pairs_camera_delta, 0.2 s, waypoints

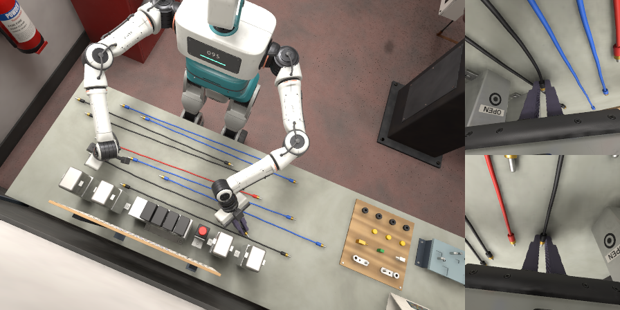R -563 0 1227, -55 6 83, -41 85 -33, 12. L 43 298 1204, 31 68 66, 73 -61 29, 12. Base. Camera 1241, 12 -31 -94

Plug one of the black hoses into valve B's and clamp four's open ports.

R: position x=+22 y=-46 z=-91 rotation rx=+1.5 ry=-3.4 rz=-11.3 grip=-12 | L: position x=+7 y=-43 z=-71 rotation rx=-0.8 ry=+1.8 rz=+5.8 grip=-12 | base forward=-1 left=+0 turn_left=+0.0
